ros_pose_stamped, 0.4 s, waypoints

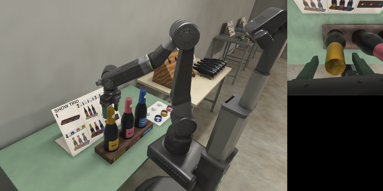R 361 233 1017, 1 0 -100, 23 -97 0, 77. Base. Camera -273 687 1609, 57 -63 -52, -70 -71 9
pose: {position: {x: 0.3606, y: 0.2330, z: 1.0175}, orientation: {x: 0.993, y: 0.116, z: 0.003, w: 0.001}}
gripper: {position: 0.0765}
base: {forward: 0.0000, left: 0.0000, turn_left: 0.000}

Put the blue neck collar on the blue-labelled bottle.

pose: {position: {x: 0.3560, y: 0.2193, z: 1.0784}, orientation: {x: 0.997, y: 0.075, z: -0.011, w: 0.000}}
base: {forward: -0.0001, left: -0.0001, turn_left: 0.000}
